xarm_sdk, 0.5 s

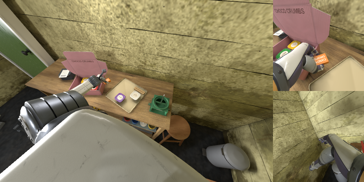R 327 -483 397, 87 32 -36, 44 -83 33, 96, tips 15 -12 123, 21 106 124, 4 106 125, -13 107 122, -28 104 102. L 411 605 114, 49 -11 -86, -23 -97 0, 22, tips 15 -22 124, 15 -72 125, 6 -45 63, -10 -42 56, -22 -41 51. Base. Head 36 54. Camera 109 42 753, 47 34 -81, 58 -81 0
right.set_servo_cartesian([326.9, -483.0, 396.6, 138.0, -60.6, 66.0])
right.set_gripper_position(850)
right.move_thumb(14.9, -12.0, 123.1)
right.move_index(21.1, 105.6, 124.2)
right.move_middle(3.9, 106.3, 125.3)
right.move_ring(-12.6, 106.7, 121.6)
right.move_little(-28.1, 104.4, 102.2)
left.set_servo_cartesian([411.4, 605.1, 113.6, -179.8, -30.1, -13.3])
left.set_gripper_position(193)
left.move_thumb(14.9, -21.9, 124.3)
left.move_index(14.7, -72.2, 125.3)
left.move_middle(6.5, -45.2, 63.1)
left.move_ring(-10.5, -42.3, 55.9)
left.move_little(-21.9, -41.3, 51.1)
base.move(0.0, 0.0, 0.0)
head.move(35.5, 54.5)

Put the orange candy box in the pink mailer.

right.set_servo_cartesian([327.2, -482.9, 396.6, 138.0, -60.6, 66.0])
left.set_servo_cartesian([354.3, 669.1, 112.6, -179.8, -30.3, 16.6])
left.set_gripper_position(57)
left.move_thumb(15.3, -30.1, 123.1)
left.move_index(16.3, -64.4, 123.5)
left.move_middle(6.5, -44.9, 63.4)
left.move_ring(-10.7, -42.5, 55.6)
left.move_little(-21.2, -40.5, 51.7)
base.move(0.0, -0.1, 0.0)
